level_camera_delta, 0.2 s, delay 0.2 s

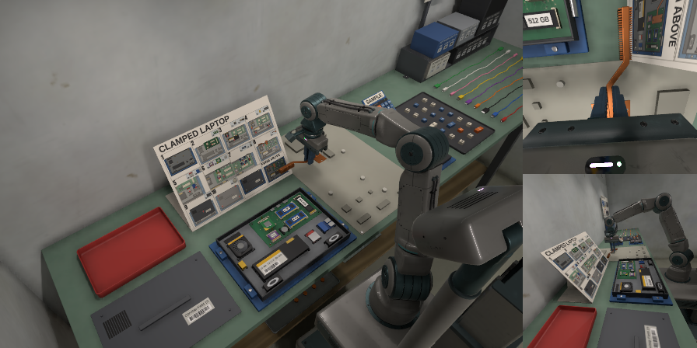R 149 903 912, 0 100 -1, -60 0 80, 8. Base. Camera 986, -1 73 68, 100 2 0

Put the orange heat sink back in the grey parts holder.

R555507576500500500492 B500500500
